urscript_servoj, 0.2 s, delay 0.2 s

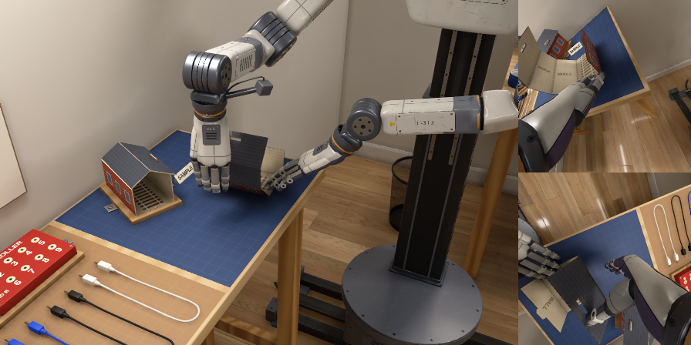R joints 42 30 -24 68 37 -105 -21, 547 -369 967, -59 -32 -75, 66 35 -67, 96, tips 15 -12 123, 21 106 124, 4 107 125, -12 107 122, -28 102 104. L joints 48 -3 -91 71 47 -46 3, 399 -209 846, -1 7 -100, -22 97 7, 29, tips 56 -104 74, 27 -143 96, 4 -154 100, -18 -145 98, -40 -123 85. Torso joints 849. Base. Camera 1329 124 1533, -74 -39 -55, -46 89 -1
servoj([0.7341, 0.5275, -0.4243, 1.1797, 0.6431, -1.8270, -0.3618]) # right
rq_move(0) # right
set_thumb([0.015, -0.012, 0.123]) # right
set_index([0.021, 0.106, 0.124]) # right
set_middle([0.004, 0.107, 0.125]) # right
set_ring([-0.012, 0.107, 0.122]) # right
set_little([-0.028, 0.102, 0.104]) # right
servoj([0.8297, -0.0584, -1.5830, 1.2469, 0.8200, -0.8114, 0.0508]) # left
rq_move(177) # left
set_thumb([0.056, -0.104, 0.074]) # left
set_index([0.027, -0.143, 0.096]) # left
set_middle([0.004, -0.154, 0.100]) # left
set_ring([-0.018, -0.145, 0.098]) # left
set_little([-0.040, -0.123, 0.085]) # left
set_torso([0.849])
set_base([0.000, 0.000, 0.0000])

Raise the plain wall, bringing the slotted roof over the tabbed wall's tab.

servoj([0.6552, 0.5673, -0.4574, 1.2863, 0.6432, -1.9349, -0.3504]) # right
set_middle([0.004, 0.106, 0.125]) # right
set_little([-0.028, 0.104, 0.102]) # right
servoj([0.8321, -0.0645, -1.5850, 1.2347, 0.8295, -0.8215, 0.0462]) # left
rq_move(184) # left
set_thumb([0.056, -0.103, 0.075]) # left
set_index([0.027, -0.143, 0.097]) # left
set_middle([0.004, -0.147, 0.108]) # left
set_ring([-0.017, -0.145, 0.098]) # left
set_little([-0.040, -0.123, 0.086]) # left
set_base([0.000, 0.000, 0.0002])
